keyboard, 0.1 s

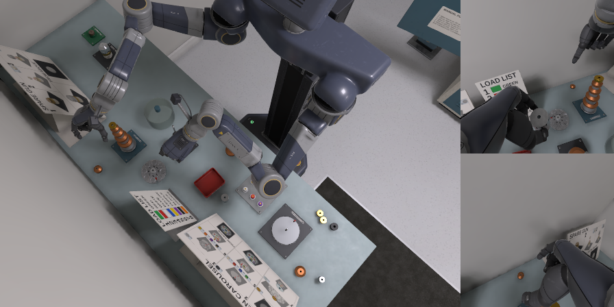R -452 1025 418, -3 94 -35, -99 1 11, 48, tips 15 4 125, 15 89 126, 6 43 74, -10 41 66, -21 39 59. L -201 1046 392, -30 92 24, 64 1 76, 20, tips 15 -22 124, 15 -68 125, 6 -45 63, -10 -43 56, -22 -42 51. Base. Camera 1300, 0 94 33, 100 0 0

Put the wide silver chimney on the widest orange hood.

L> a1 f1 w22 e3 x15
